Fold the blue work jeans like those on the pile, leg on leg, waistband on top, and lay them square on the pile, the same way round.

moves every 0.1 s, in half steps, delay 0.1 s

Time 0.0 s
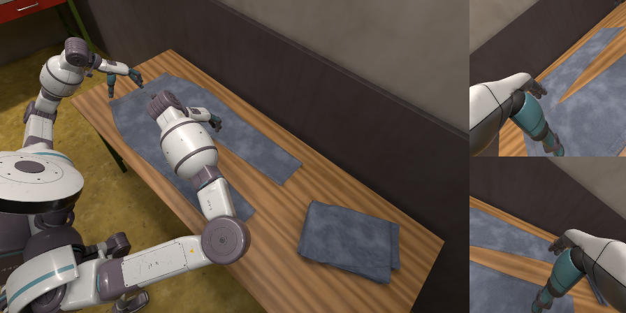C556 R466703418500600500584500554119t521486652i530630654m506630655e497669303 L374713489500600500416500446119t521514652i530370654m506370654e271736465

hold
R505500493500502500500
R512500484500504500500
R522500471500508500500
R531500458500512500500
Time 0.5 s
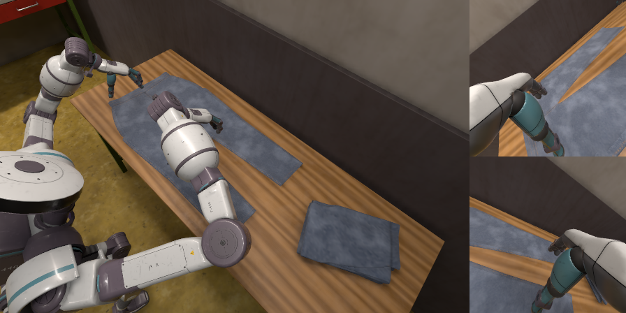C556 R468703416500600500586500552119t521486652i530630654m506630655e497669301 L374713489500600500416500446119t521514652i530370654m506370654e271736465

R541500446500516500500e509500448
R548500437500518500500e508498440
R555500426500522500500e509502430
R560500422500524500500e509508426
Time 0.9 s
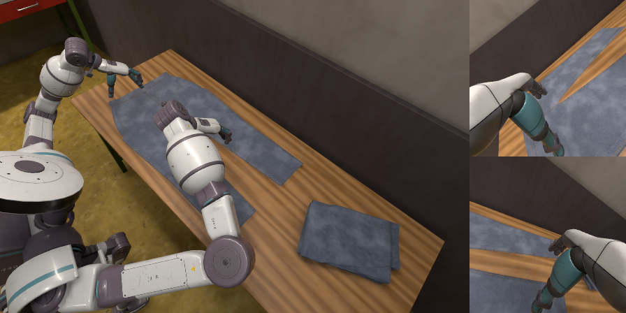C556 R479703401500600501592500538119t521486652i530630654m506630655e500670286 L374713489500600500416500446119t521514652i530370654m506370654e271736465

R562500419498524500500e504502425
R562498419498524500500e493476418
R560498420498524500500e491476416
R560498418498524500500e494496422
